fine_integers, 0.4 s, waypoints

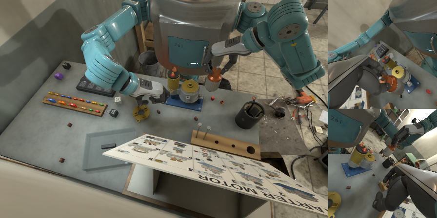R 559 -49 193, 0 0 -100, -40 92 0, 19, tips 17 23 107, 17 70 108, 6 44 74. L 416 140 260, 1 -2 -100, 4 100 -2, 21, tips 15 -28 124, 23 -63 125, 5 -64 125. Base. Camera 847 83 668, -49 -16 -85, -26 97 -4
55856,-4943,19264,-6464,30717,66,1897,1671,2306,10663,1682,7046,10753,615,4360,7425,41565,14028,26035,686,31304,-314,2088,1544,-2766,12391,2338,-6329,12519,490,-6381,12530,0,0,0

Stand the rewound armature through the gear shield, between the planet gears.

55857,-5013,19307,-6463,30706,77,1913,1665,2301,10662,1648,7047,10743,616,4361,7438,38918,6321,25854,5117,31043,-346,613,1744,-6167,10891,2074,-4489,11800,490,-4582,11630,-14,12,1
